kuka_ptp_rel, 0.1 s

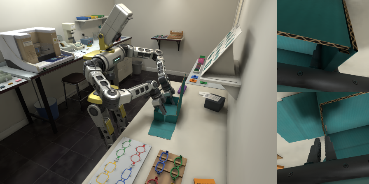R joints 73 39 -87 106 -128 74 -110, 502 -127 89, 43 5 -90, -2 100 5, 11. L joints 79 30 -107 95 50 -62 82, 519 116 19, 45 0 -89, -2 100 0, 9. Torso joints 464. Base. Camera 683 -1018 736, -33 81 -48, 93 37 -2

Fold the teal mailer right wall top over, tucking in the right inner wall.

R: PTP_REL {A1 -0.47, A2 3.56, A3 2.06, A4 -2.86, A5 8.37, A6 -2.16, A7 -6.88}
R: GRIP(4.7)
L: GRIP(0.0)
